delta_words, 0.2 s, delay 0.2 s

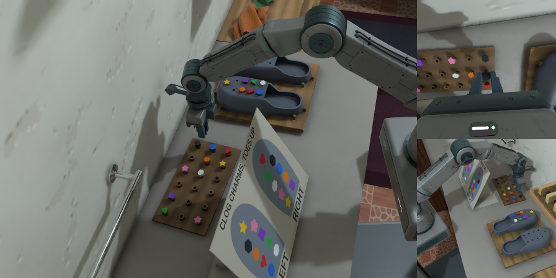R -113 1179 998, 0 100 0, 33 0 95, 18. Base. Camera 1272, -6 77 63, 100 8 0

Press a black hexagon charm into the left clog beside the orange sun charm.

R right 48 up 22 away 85 ccw 1 close 3 B500500500
